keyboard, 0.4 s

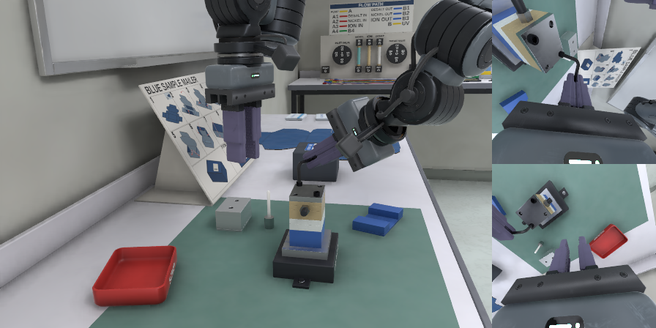R -9 148 605, -1 100 0, -63 0 -78, 21. L 107 182 684, -58 52 63, -37 -85 37, 4. Camera 340, -1 27 96, 100 4 0

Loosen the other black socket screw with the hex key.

L> a7 w5 q15 x4
